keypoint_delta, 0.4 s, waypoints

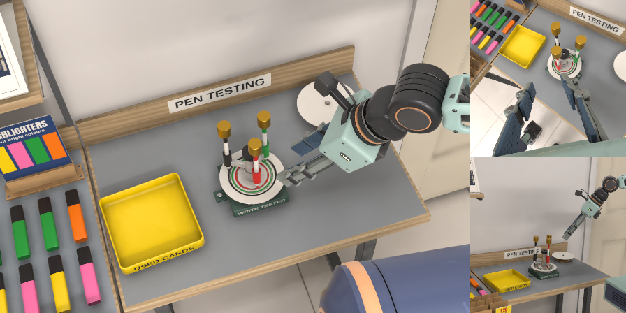R 47 927 609, -52 82 23, 41 1 91, 51. Base. Camera 1159, -5 83 56, 100 6 0

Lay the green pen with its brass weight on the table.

R574545585476472492439471467
